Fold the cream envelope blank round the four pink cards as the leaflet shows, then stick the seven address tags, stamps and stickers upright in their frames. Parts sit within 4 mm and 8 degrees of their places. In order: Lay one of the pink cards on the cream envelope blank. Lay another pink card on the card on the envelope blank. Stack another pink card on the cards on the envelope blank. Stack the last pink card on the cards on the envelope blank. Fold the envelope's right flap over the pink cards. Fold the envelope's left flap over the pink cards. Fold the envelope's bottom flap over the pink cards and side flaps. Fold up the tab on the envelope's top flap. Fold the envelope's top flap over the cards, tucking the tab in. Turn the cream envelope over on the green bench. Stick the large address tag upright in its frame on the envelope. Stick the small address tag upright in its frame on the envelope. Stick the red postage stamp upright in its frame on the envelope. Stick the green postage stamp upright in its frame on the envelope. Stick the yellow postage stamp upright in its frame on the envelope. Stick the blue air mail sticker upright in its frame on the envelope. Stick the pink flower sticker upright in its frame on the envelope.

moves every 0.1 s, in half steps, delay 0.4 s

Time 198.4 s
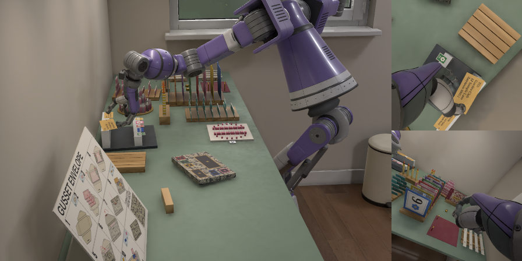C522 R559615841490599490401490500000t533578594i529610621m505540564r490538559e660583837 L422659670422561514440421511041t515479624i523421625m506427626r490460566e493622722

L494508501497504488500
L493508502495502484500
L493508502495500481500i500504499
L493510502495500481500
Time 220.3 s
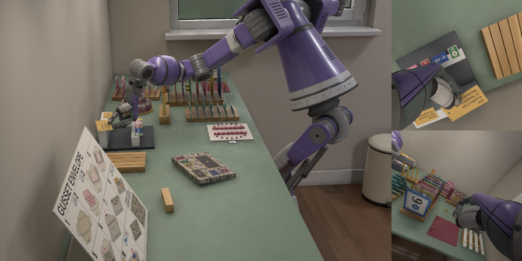C522 R559615841490599490401490500000t533578594i529610621m505540564r490538559e660583837 L421664669416548474454413486000t514461624i522446627m505445625r490459559e502629729

Li500503502
L498502499i500507502
hold
L498500496
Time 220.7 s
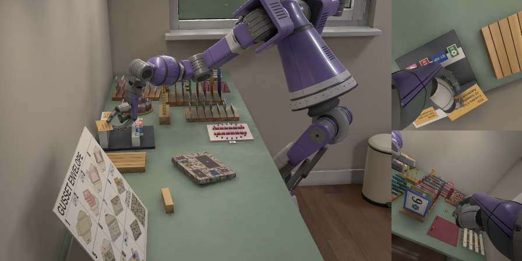C522 R559615841490599490401490500000t533578594i529610621m505540564r490538559e660583837 L421664669416548475454412486018t515468624i523433623m505438625r490460564e502629729

L498500493501500498500
L499498492501502498500
L500498490500502497500
L499500489
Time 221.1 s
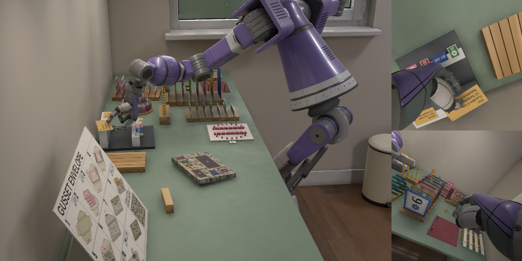C522 R559615841490599490401490500000t533578594i529610621m505540564r490538559e660583837 L421665669416548475454413486017t515469625i524436625m506438625r490460566e502629729

L500500487
L500498487
L501498488
hold
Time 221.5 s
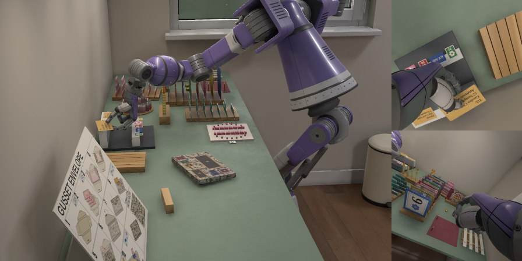C522 R559615841490599490401490500000t533578594i529610621m505540564r490538559e660583837 L421664667417549475453413486016t515469625i524438625m506438625r490460566e500629728

hold
hold
L500498500
L500494500
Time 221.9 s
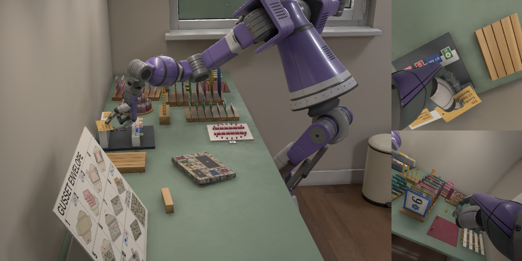C522 R559615841490599490401490500000t533578594i529610621m505540564r490538559e660583837 L421664665417550475452413486016t515469625i524438625m506438625r490460566e499629726

L500492503497498498500
L500492503490498497500
L498494506475500493500
L498496509459500488500
L498496509461500488500
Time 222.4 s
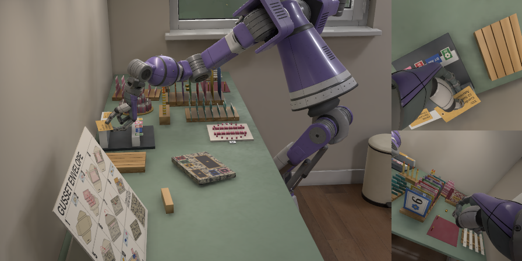C522 R559615841490599490401490500000t533578594i529610621m505540564r490538559e660583837 L421664664417550475452413486016t515469625i524438625m506438625r490460566e499628726

L498496506479500494500
L499496502i499503499
hold
L500496500i499504499m500502499
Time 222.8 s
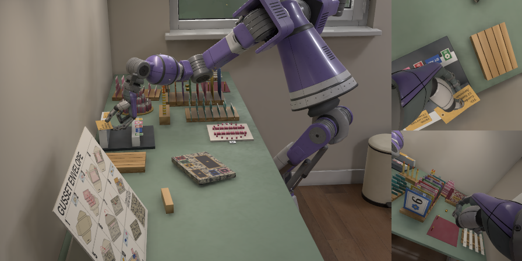C522 R559615841490599490401490500000t533578594i529610621m505540564r490538559e660583837 L421663665419550468449414497017t515469625i524436626m506437626r490460566e502630728

L500492500503500502500
L499492504504500501500i499504499
L499496507504500501500m500504498
L497500510
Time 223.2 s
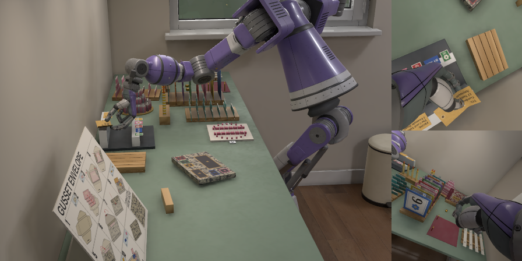C522 R559615841490599490401490500000t533578594i529610621m505540564r490538559e660583837 L421662665421548462445417508018t515469625i524436626m506436626r490460566e503631729

L496504515m500504499
L497504513502500501500i500499500m500502499
L497504510i501498501m500501500
L497504510
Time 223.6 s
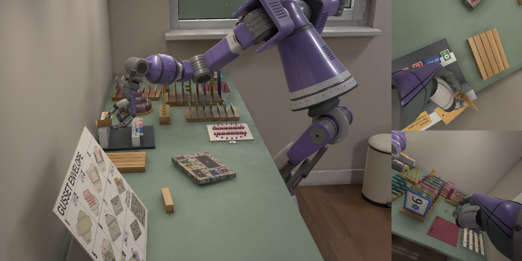C522 R559615841490599490401490500000t533578594i529610621m505540564r490538559e660583837 L420661666421548463446416506017t515469625i523438625m507436626r490460566e503630729

L496504512m499499501
L496504515e503504500
L497504513m499499501e504508495
L496504512e504506495
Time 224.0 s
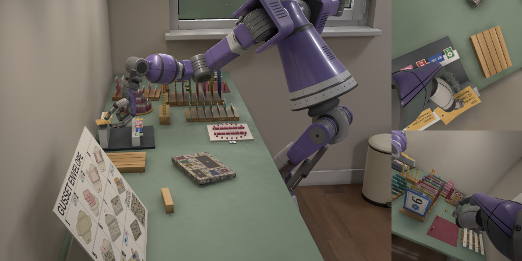C522 R559615841490599490401490500000t533578594i529610621m505540564r490538559e660583837 L420662668420548463446416506014t515468625i523439625m507440624r490460566e503630730

L497502510m500501499
hold
Lm501500500
Li500500499
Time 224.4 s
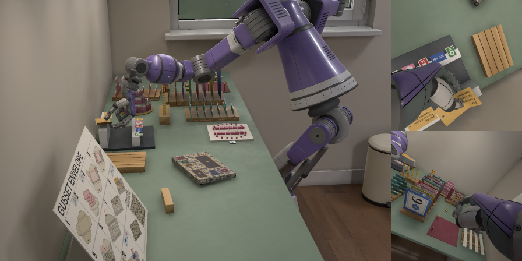C522 R559615840490599490401490500000t533578594i529610621m505540564r490538559e660583837 L419662670421548463446416506016t515468625i524438626m506437626r490460566e504631730

hold
hold
hold
L501500498501502498500t500503500i499497501m500497500
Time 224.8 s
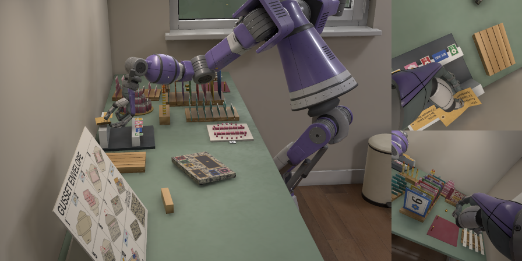C522 R559615841490599490401490500000t533578594i529610621m505540564r490538559e660583837 L419662672420548463446416506016t515468625i524438626m506438625r490460566e504631730

L502498497i499496501
L504496495500504500500
L505496494502506501500i500497500
L505496491502508501500i501497500
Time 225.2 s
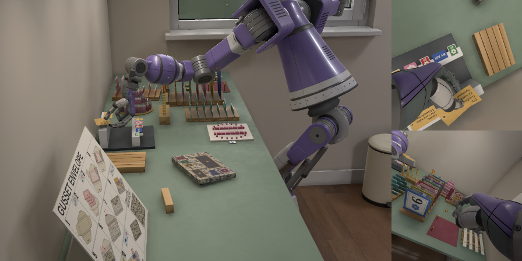C522 R559615841490599490401490500000t533578594i529610621m505540564r490538559e660583837 L419663671420548463446416506016t515468625i524438625m507438626r490460566e504631730

L502496491502508501500i501500500
L500498490502508501500
L501498488503510500500
L501498486503510500500
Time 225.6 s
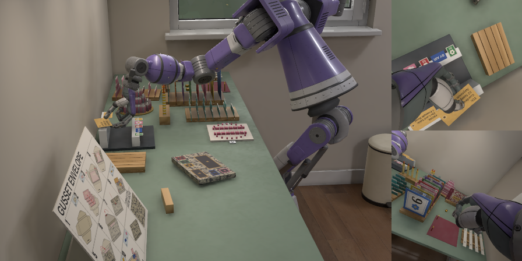C522 R559615841490599490401490500000t533578594i529610621m505540564r490538559e660583837 L419662671419549466446416506022t515471625i523434626m507435626r490460566e504631729

L501498486500508500500
L500498487500508500500
L500498487500508500500
L500500490502506501500
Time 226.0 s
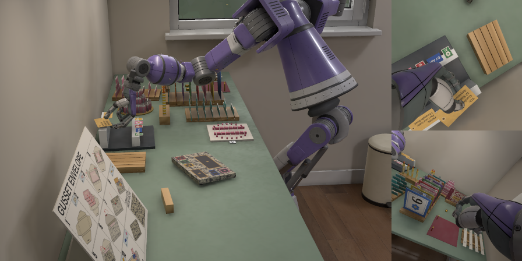C522 R559615841490599490401490500000t533578594i529610621m505540564r490538559e660583837 L419661669417549472447415509022t515471625i524434626m507435626r490460566e504632728

L501500493502504501500
hold
L501500498
hold
